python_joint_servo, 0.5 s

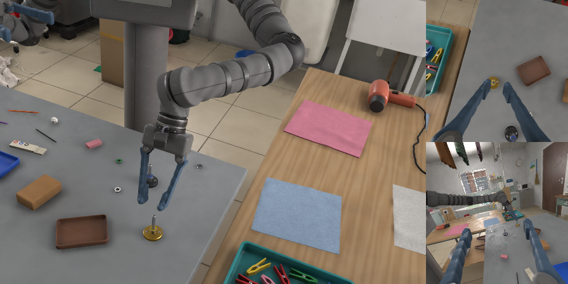R joints -16 26 39 137 -93 93 -72, 343 -238 1086, 42 91 -7, 91 -42 -3, 124. L joints 70 32 -77 85 -145 82 13, 682 142 873, 40 -12 -91, -28 -96 0, 30. Camera 1353 231 1539, -81 3 -59, -6 99 12
right.servo_j([-0.273, 0.453, 0.673, 2.384, -1.616, 1.632, -1.259])
right.gripper.move(0.124)
left.servo_j([1.217, 0.562, -1.350, 1.479, -2.536, 1.439, 0.232])
left.gripper.move(0.030)

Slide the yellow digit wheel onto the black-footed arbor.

left.servo_j([1.155, 0.513, -1.345, 1.348, -2.537, 1.330, 0.207])
